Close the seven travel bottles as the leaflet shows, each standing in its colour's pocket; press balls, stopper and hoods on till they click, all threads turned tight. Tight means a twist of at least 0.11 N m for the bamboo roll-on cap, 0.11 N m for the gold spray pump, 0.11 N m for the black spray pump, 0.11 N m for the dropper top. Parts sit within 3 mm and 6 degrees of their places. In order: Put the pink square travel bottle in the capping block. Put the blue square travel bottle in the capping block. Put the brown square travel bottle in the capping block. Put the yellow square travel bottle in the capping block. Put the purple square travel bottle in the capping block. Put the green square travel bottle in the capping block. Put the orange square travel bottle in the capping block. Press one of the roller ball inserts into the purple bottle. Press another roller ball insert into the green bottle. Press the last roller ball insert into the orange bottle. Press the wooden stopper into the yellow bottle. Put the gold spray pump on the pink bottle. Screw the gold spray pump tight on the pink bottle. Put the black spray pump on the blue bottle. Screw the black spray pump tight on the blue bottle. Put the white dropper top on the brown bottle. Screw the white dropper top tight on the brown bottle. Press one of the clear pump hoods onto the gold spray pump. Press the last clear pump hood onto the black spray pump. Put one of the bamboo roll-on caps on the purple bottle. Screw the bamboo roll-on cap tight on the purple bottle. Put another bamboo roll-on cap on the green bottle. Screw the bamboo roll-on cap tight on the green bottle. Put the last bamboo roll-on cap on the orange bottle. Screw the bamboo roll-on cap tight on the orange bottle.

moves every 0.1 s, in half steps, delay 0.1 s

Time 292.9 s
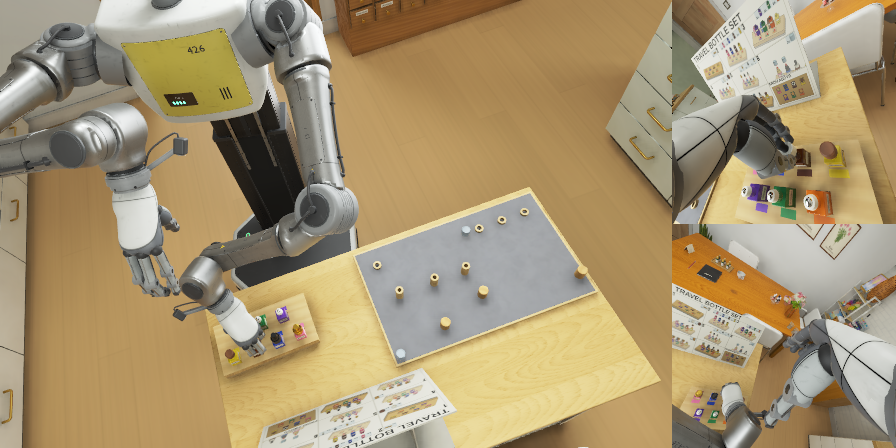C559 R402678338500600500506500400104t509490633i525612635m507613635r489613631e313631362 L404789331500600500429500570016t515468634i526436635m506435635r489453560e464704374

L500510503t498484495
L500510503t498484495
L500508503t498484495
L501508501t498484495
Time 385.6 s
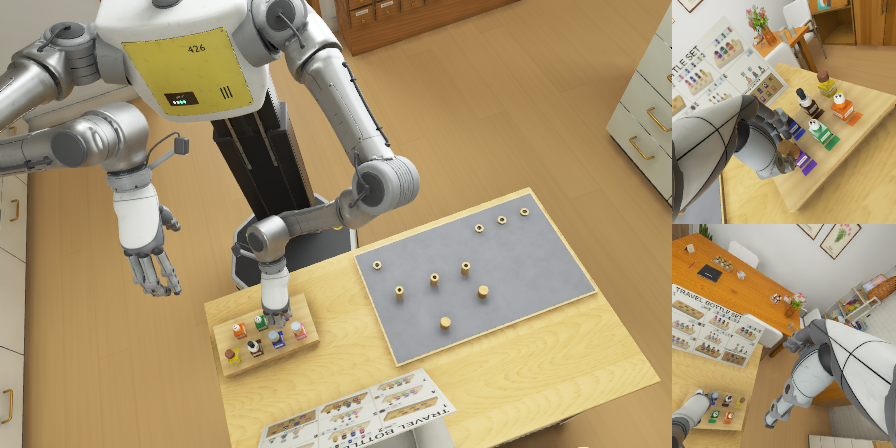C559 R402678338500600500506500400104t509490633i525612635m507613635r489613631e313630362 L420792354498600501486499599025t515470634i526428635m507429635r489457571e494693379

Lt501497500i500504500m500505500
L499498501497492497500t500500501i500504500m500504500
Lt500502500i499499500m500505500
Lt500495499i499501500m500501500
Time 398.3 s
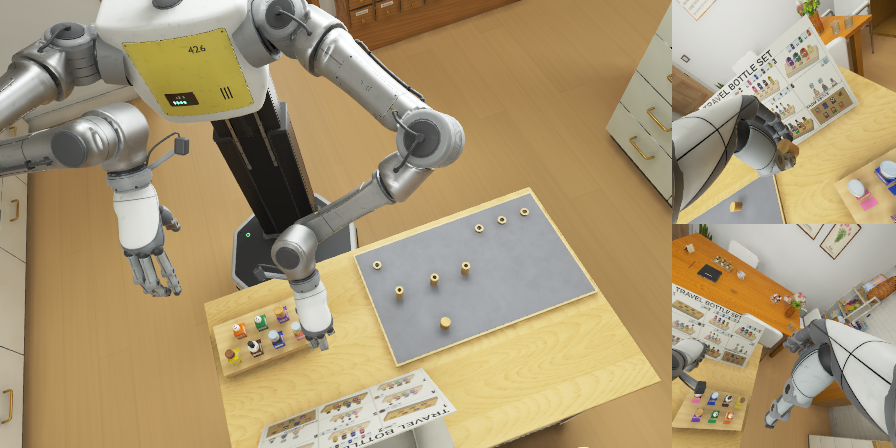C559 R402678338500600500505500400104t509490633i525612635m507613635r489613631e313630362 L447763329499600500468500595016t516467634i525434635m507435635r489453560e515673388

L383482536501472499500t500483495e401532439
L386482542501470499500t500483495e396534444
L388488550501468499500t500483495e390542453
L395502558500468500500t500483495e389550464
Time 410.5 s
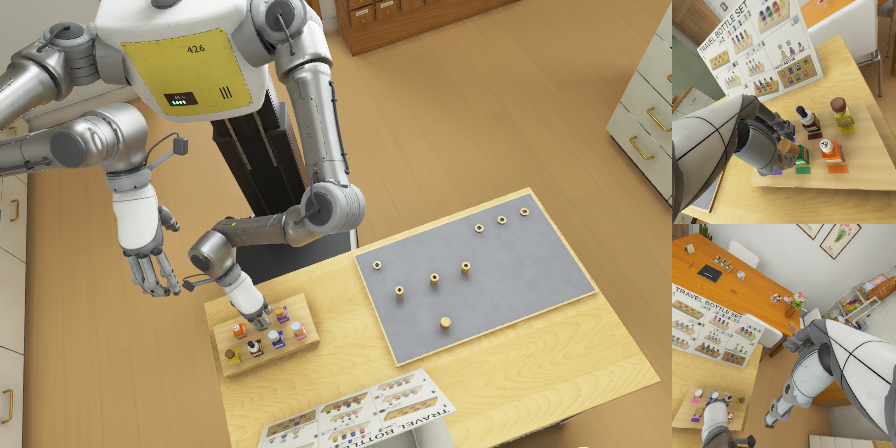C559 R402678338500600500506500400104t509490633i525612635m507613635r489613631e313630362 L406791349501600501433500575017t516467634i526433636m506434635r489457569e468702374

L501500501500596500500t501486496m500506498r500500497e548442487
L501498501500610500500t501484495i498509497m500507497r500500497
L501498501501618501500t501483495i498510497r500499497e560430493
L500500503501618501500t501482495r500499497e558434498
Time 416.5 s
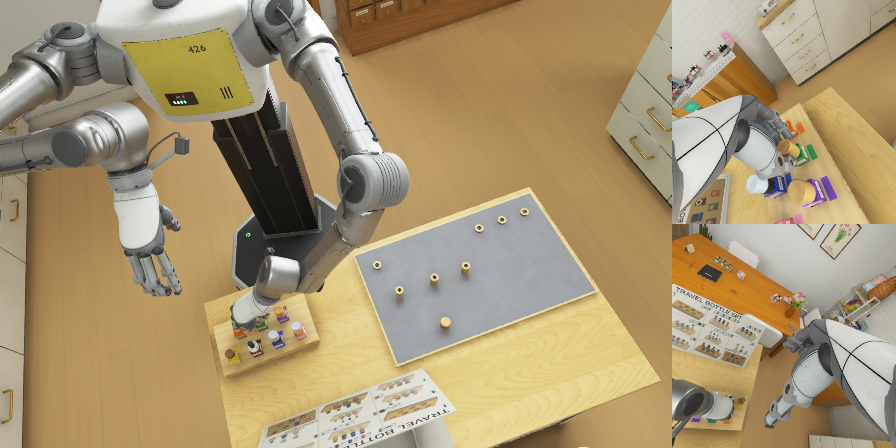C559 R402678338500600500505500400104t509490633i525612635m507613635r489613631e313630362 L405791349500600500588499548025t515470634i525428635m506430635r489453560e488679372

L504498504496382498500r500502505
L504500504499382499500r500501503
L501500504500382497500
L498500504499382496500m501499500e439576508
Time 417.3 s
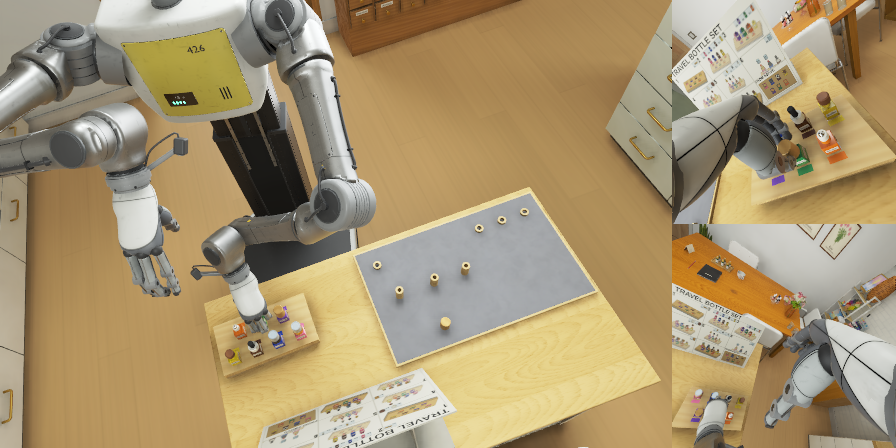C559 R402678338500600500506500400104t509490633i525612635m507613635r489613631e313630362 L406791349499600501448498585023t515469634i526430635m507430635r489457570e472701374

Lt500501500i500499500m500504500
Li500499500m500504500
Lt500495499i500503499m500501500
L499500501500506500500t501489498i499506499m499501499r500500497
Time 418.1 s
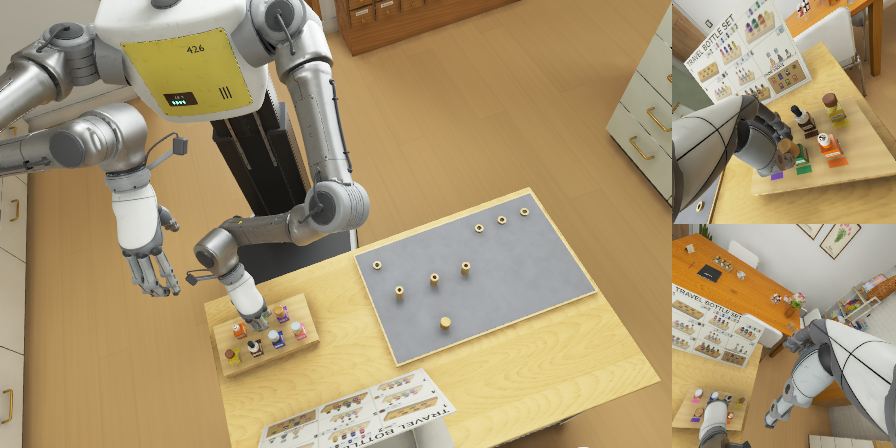C559 R402678338500600500506500400104t509490633i525612635m507613635r489613631e313630362 L406791349501600501449500586018t516467634i526432636m506434635r489457568e471701374

L503500503501616501500t501486496i499509497m500505498r500500497
L503500503501618501500t501485495r500499497e558430495
L500500503501618501500t501484495i498510497m500505498r500499497
L500500503501620501500t501485495r500499497e544452503
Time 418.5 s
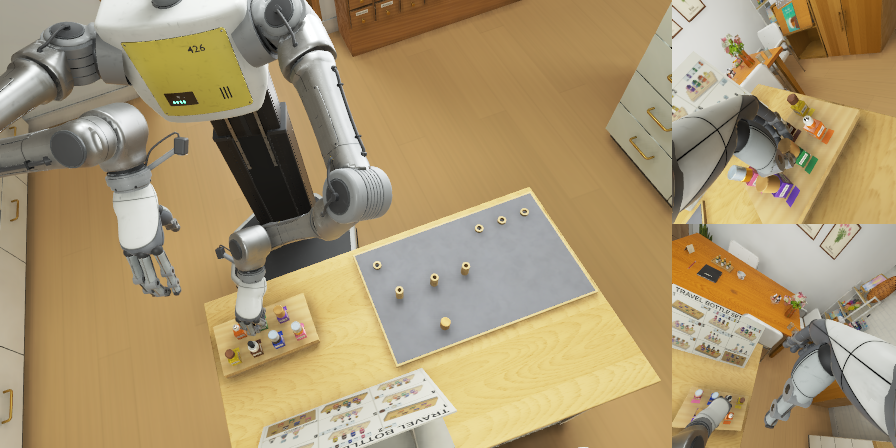C559 R402678338500600500506500400104t509490633i525612635m507613635r489613631e313630362 L406791349501600500526500597016t516466634i526432635m507434634r489456564e482687372

L500500503501618501500t501485496r500499498
L503500503501618501500t501485496
L503500503503618500500t500485496r500498499
L506502503503618500500t500485495
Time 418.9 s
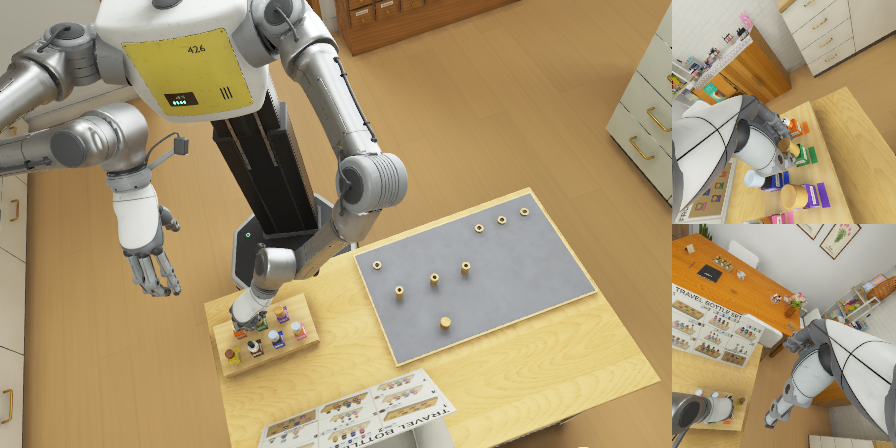C559 R402678338500600500506500400104t509490633i525612635m507613635r489613631e313631362 L405791349501600498589500545016t516466634i525432636m507435634r489455561e489680372

L503500503503618500500t500485495
L501500501503614500500t500489497i499507498m500503499
L500500503503600500500t500497500i500502500m500501500
L500500503503572500500t500501500i500499500m500499500
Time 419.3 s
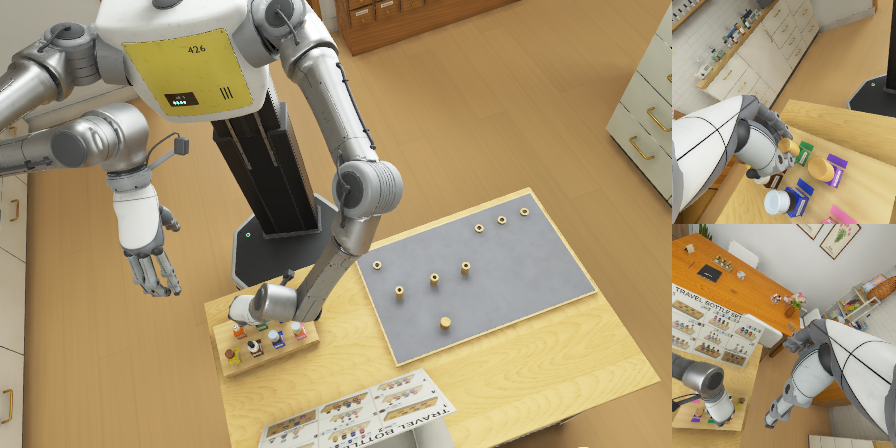C559 R402678338500600500505500400104t509490633i525612635m507613635r489613631e313630362 L406792349500600498593499465016t516466634i525432636m507435634r489453560e484686372

L500500503501512499500
L500500503501452499500t500501500i500499500m500499500
L503500503501410499500m500498500
L503498503500390500500t500503500i500497500m500496500
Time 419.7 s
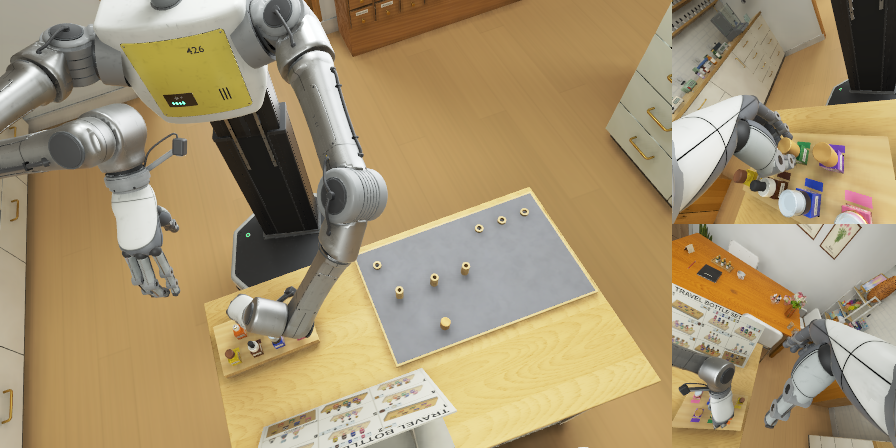C559 R401678338500600500506500400104t509490633i525612635m507613635r489613631e313630362 L406792349500600499587500451020t515468634i526430636m507433634r489453560e480687371

L500496503499382501500
L497494503499382501500
L496496501499382501500m500499500r500501502
L496496501499382501500m500499501r500503506
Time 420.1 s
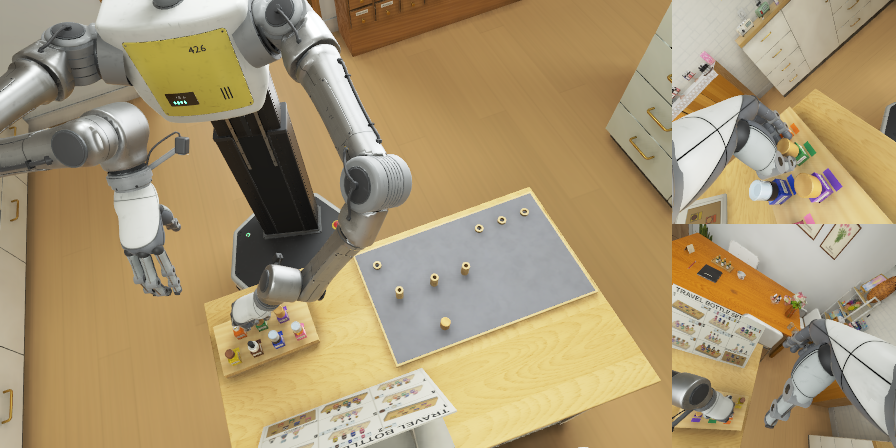C559 R402678338500600500506500400104t509490633i525612635m507613635r489613631e313630362 L406792349501600500596499528026t515471634i526428636m507429634r489453560e489681373

L500498503497382500500m500498501r500503507
L503498503497382497500r500501506e459536495
L501500504497382497500e446550496
L501500504497382497500r500500501e442560500
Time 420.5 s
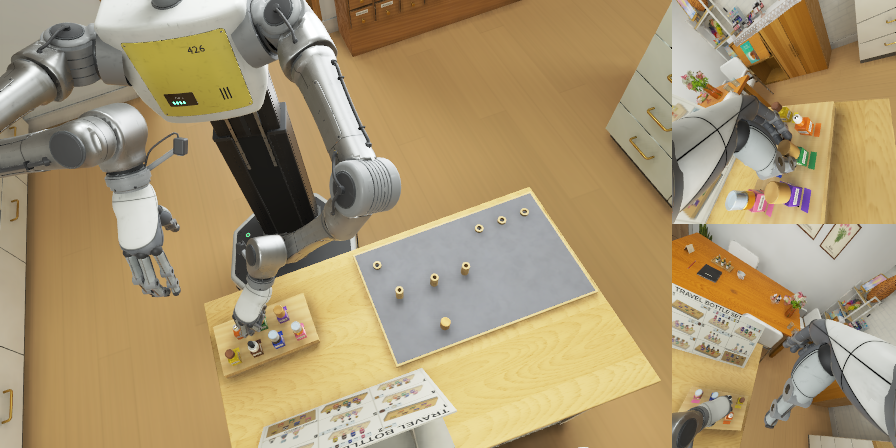C559 R402678338500600500505500400104t509490633i525612635m507613635r489613631e313630362 L406792349500600501543499590027t515471634i526427636m507428635r489456568e484683371

L498500504497382497500e439570505
L498498504499384496500t500498500i500504500m500502500r500500502e437570509
L498498504500398497500t501495500i500507500m500505500
L500498506500422497500i500507500m500505500r500500502e453546511
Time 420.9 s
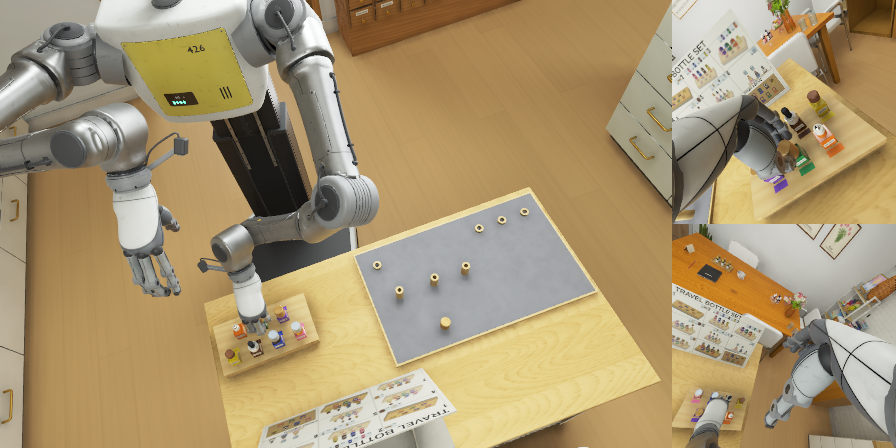C559 R402678338500600500506500400104t509490633i525612635m507613635r489613631e313630362 L406792349499600501463499593026t515471634i526428636m507428635r489456569e473696372

L501498504499454496500t501496500i500507499m500505500
L500498503t500501500i500501499m500506500
Lt500496499i499504499m500502499
Lt501488497i499506499m500503498r500500498
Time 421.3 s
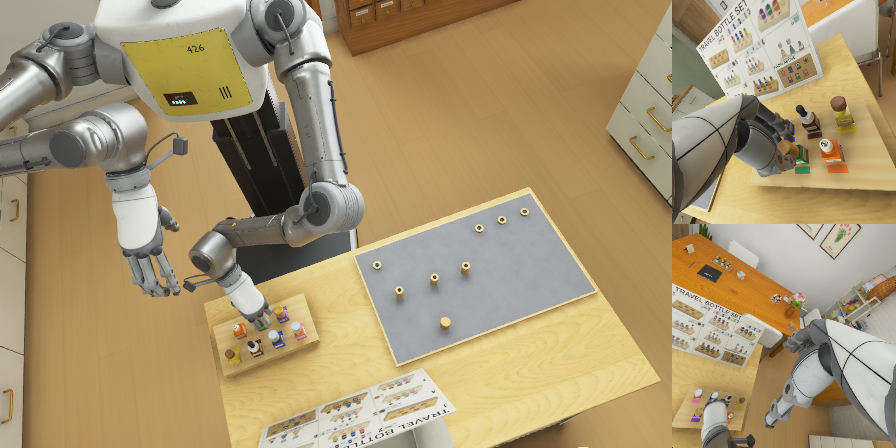C559 R402678338500600500506500400104t509490633i525612635m507613635r489613631e313630362 L406792349500600501432500573019t515469635i526434636m507434636r489456571e467702374

L500498503500506500500t502485496i499507498m500503497r500500497
L500498503500530500500t501486497i499508498m500505498r500500497
L500498500500560500500t501487497r500500497e530464488
L501498501500588500500t501487496i498509497m500506498r500500497e543444484
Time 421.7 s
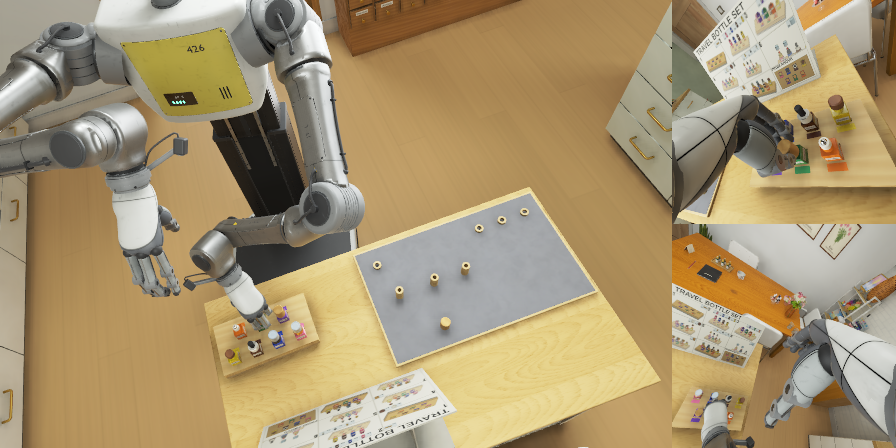C559 R402678338500600500506500400104t509490633i525612635m507613635r489613631e313630362 L406792349501600501438500578017t516467634i526434636m507434635r489456568e468701374

L501498501500608500500t501485495i498510496m500507497r500500497
L501500501501616501500t502483495r500500497e561432492
L501500501500618503500t502482495i498510497m499507497r500499497e558430495
L501498504500618503500t502482494r500499497
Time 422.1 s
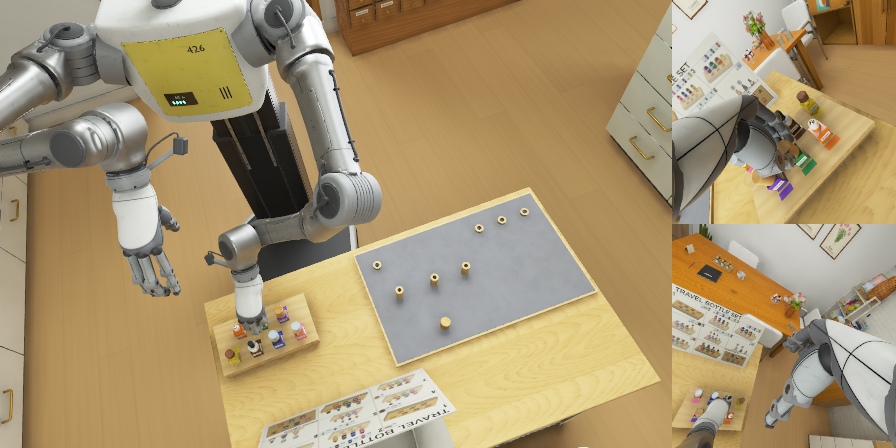C559 R402678338500600500506500400104t509490633i525612635m507613635r489613631e313630362 L406792349502600500503500600016t516467634i527435636m507434635r490456565e477689371

L501498504501618501500t502482494
L500498503503620500500t502482494r500499498
L503500503503620500500t502483495
L504500502503618500500t502483495i497511496r499499499
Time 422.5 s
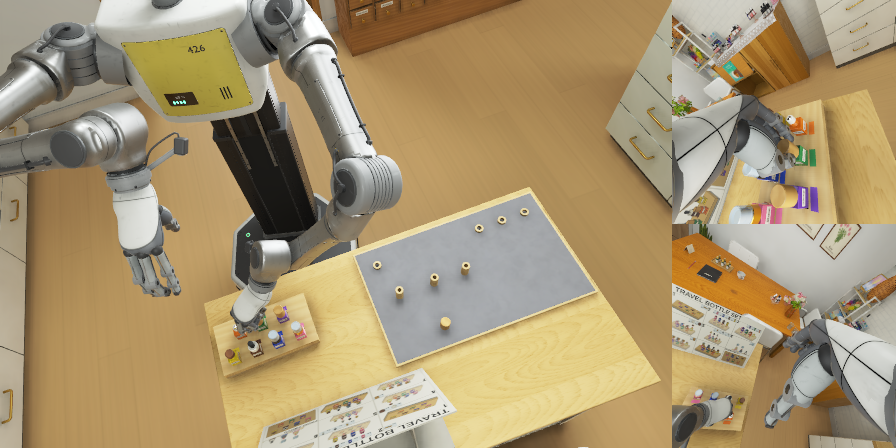C559 R402678338500600500506500400104t509490633i525612635m507613635r489613631e313630362 L405792349502600499576500565016t516466634i526435636m506434635r489455561e486680371

L507500502504618502500t502483495r499499499
L504500502504618502500t502483495e477552505
L501500501503614500500t501487496i499508497m500505498
L501500501503600500500t500495499i500503499m500502499
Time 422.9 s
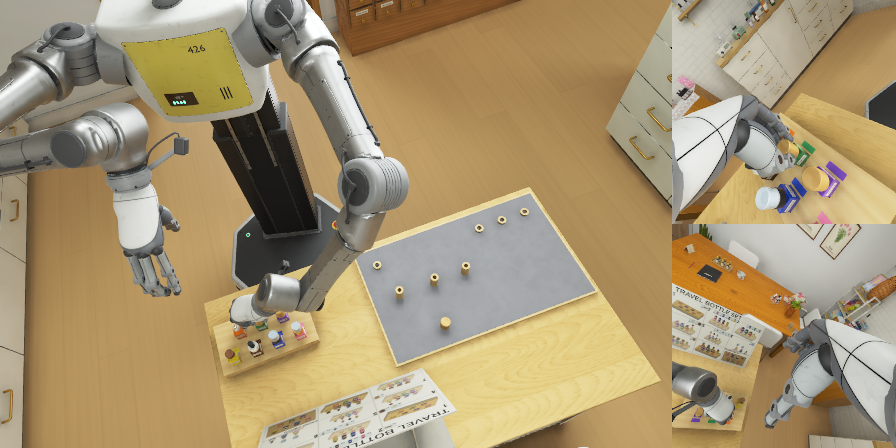C559 R402678338500600500505500400104t509490633i525612635m507613635r489613631e313630362 L406792349500600499599499485016t516467634i525435636m506434635r488454560e487686373

L500500503503576500500t500501500i500500501m500499500r500501501
L500498503501518499500i500499500
L500498503501458499500t500501500m500499500
L501498501500414500500i500499499m500499500
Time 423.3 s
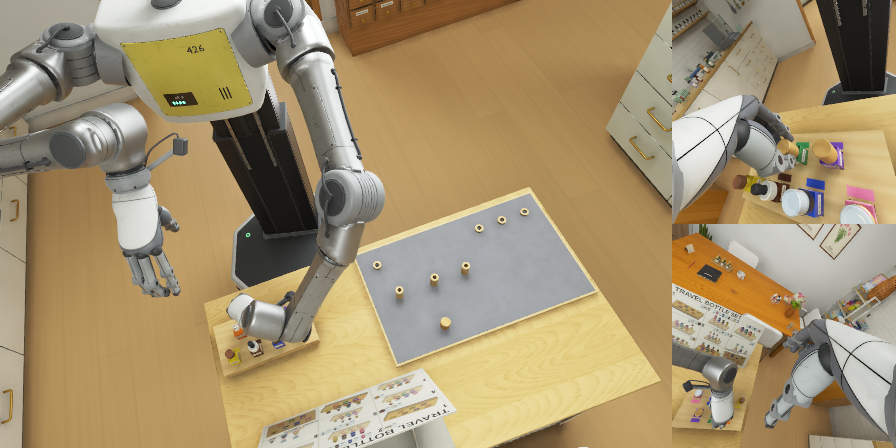C559 R401678338500600500506500400104t509490633i525612635m507613635r489613631e313630362 L406792349500600499581500441019t515469634i526433637m506433635r488454561e478689371

L503498503499392501500t500502500i499497500m500497500
L501498501499384501500t499504500i499493500m500496500r501501503
L497496503499382501500m500496500r501501506
L494496503499382501500t500501500i500497500r500501506
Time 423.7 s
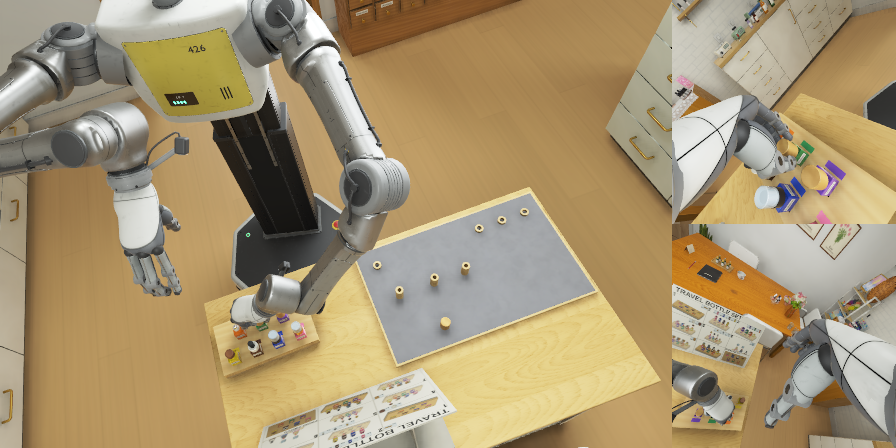C559 R402678338500600500506500400104t509490633i525612635m507613635r489613631e313630362 L406792349501600500600499506025t515471634i525429636m506430635r489455562e489685374

L496496501499382501500t500499500i501500500r500501506
L499498501497382500500m501500500r500501504e471516492
L503498503499382499500r500500503
L505500506500382497500i500501500
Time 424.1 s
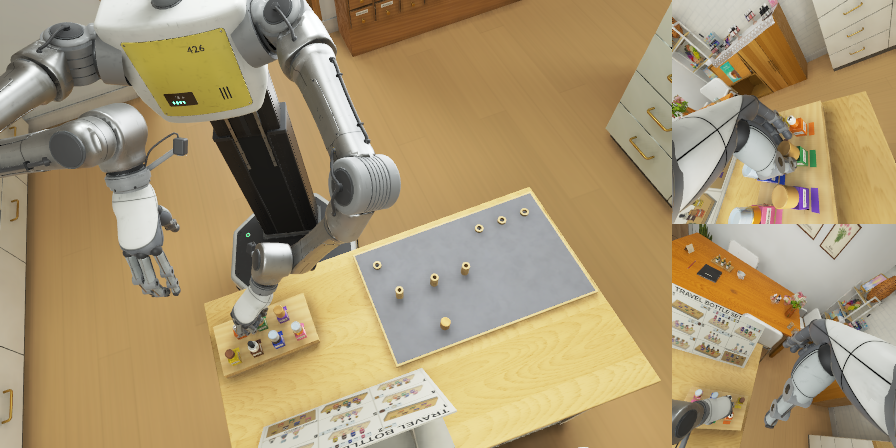C559 R402678338500600500505500400104t509490633i525612635m507613635r489613631e313630362 L405792348499600500562500578029t515472634i526427636m506427635r489457570e484680371

L504500504499382496500r500500501e450570506
L500500506499382496500e438574507
L498498504499384496500t500498500i500503500m500502500
L498498504499398496500t501495500i500506500m500505500e439564511
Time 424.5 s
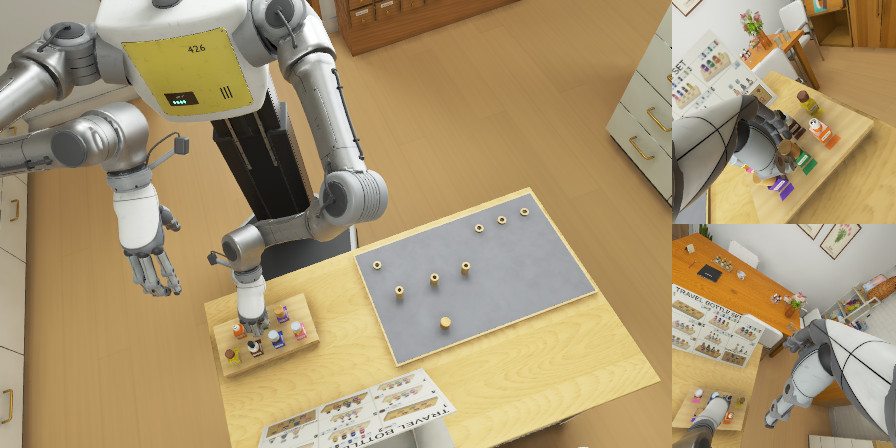C559 R402678338500600500506500400104t509490633i525612635m507613635r489613631e313630362 L406792349499600502484498599028t515472634i526427636m507427635r489457571e477693372

L498498504499418496500t501495500i500507500
L498498504499452496500t501495500i500507500m500505500
Lt500500499i499502499m500505500
L500500503499496499500t500496499i499504499m500501500
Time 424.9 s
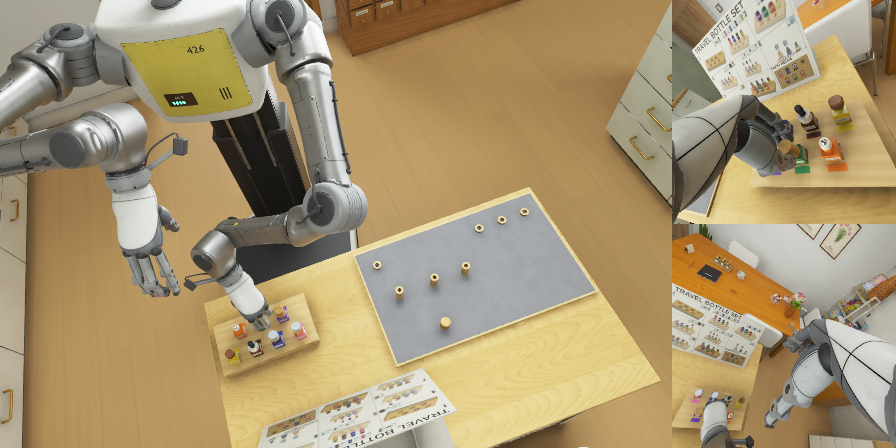C559 R402678338500600500506500400104t509490633i525612635m507613635r489613631e313631362 L406792349500600501433499574019t515468635i527433636m507432635r489457571e468704375

Lt501489497i499506498m499503498r500500498
Lt502482495i498509497m499505497r500500497
L501500501500504500500t502478493i498512496m499509496r500500497
L501500501500522500500t503469488i497517494m499513494r500500497
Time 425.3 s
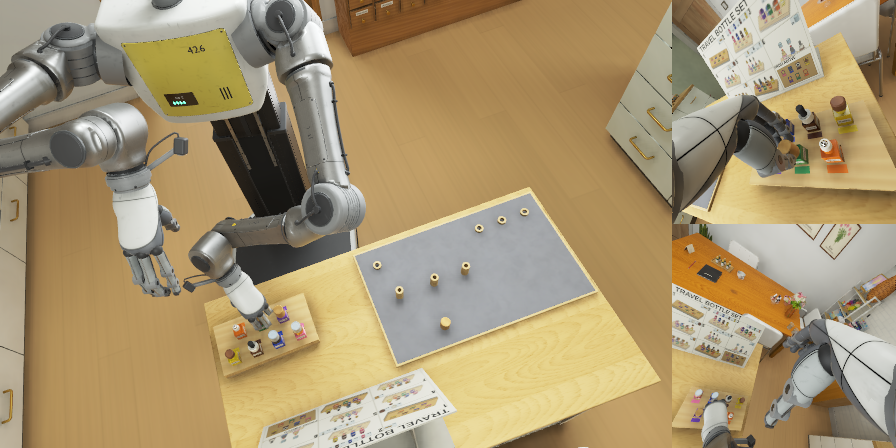C559 R402678338500600500506500400104t509490633i525612635m507613635r489613631e313631362 L406792349500600501431500573017t516467634i526434636m507434635r489457569e467704375

L501500501500544500500t502477492i497514495m500509496r500500497e519470491
L501500501500566500500t502477492m500509496r500500497
L501500501500580500500t502474490i497516494m500511495r500499497e540450487
L501500501500582500500t503470488i497517493m500512494r500499497
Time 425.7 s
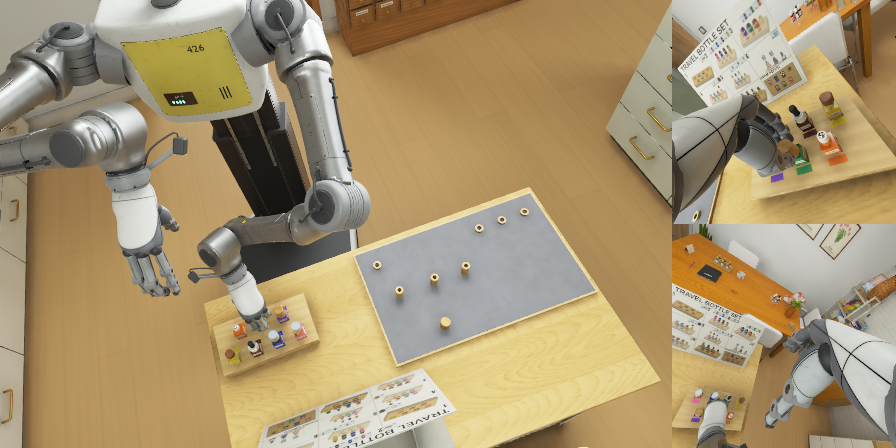C559 R402678338500600500506500400104t509490633i525612635m507613635r489613631e313630362 L406792349501600501454500589016t516466634i526434636m506434635r489456565e471699373

L501500501501578501500t503469487i497518493m500513494r500499497e540452493
L501500501501574501500t503469487
L501500501501574501500t503469487r500499498e535456497
L501500501501572501500t503469487
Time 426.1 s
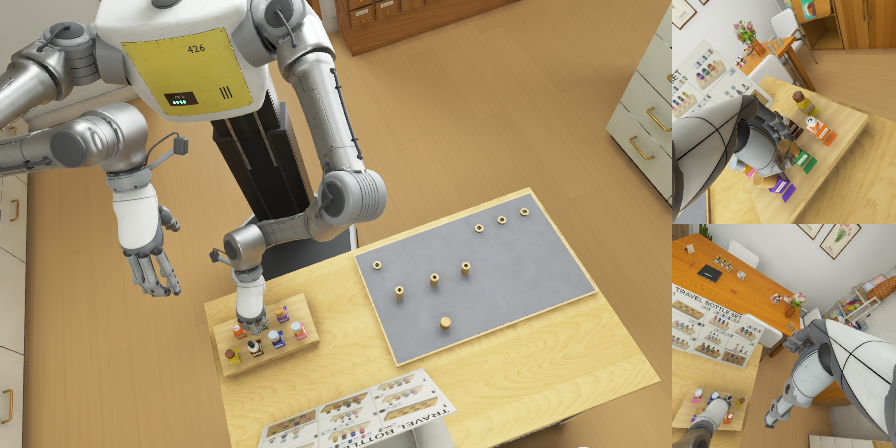C559 R402678338500600500506500400104t509490633i525612635m507613635r489613631e313630362 L406792349502600500509500600015t516466634i527435636m507434634r489455562e479690372

L501500501501572501500t503470487r500498499e531466501
L500500503500572503500t503469487
L500500503501574501500t503470487e523480504
L500500503501574501500t503470487
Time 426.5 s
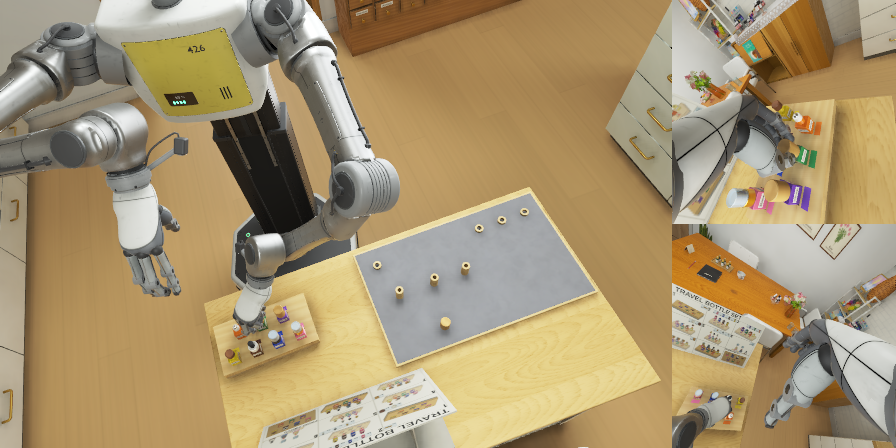C559 R402678338500600500506500400104t509490633i525612635m507613635r489613631e313630362 L406792349501600499556500583015t516466634i527435636m507434634r489453560e485683372

L500502503501574501500t502470487
L501500501501572501500t502470488
L501500501503572500500t502470488
L500502503503572500500t502470488
